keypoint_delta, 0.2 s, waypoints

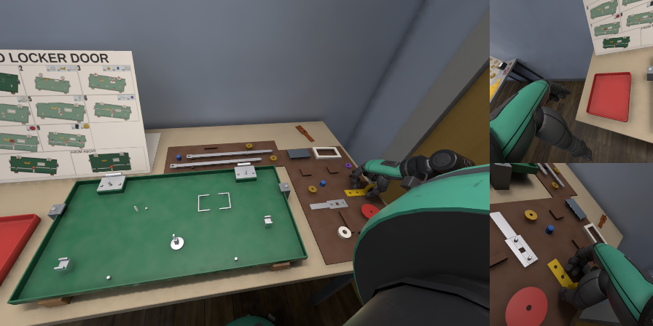R 392 476 384, 0 100 0, -52 0 86, 28, tips 15 25 124, 24 69 125, 6 69 125, -10 40 66, -22 39 60. L -522 238 27, 0 100 1, 76 1 -65, 96, tips 15 12 123, 21 -106 124, 4 -106 125, -13 -107 122, -28 -104 102. Base. Head -30 40. Camera 498, 4 70 71, 100 -5 0

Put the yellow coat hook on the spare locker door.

R509500501502500496498501504t500501500i501499500m500500500r500500500l500500500 L500500500 B500500500 E500500
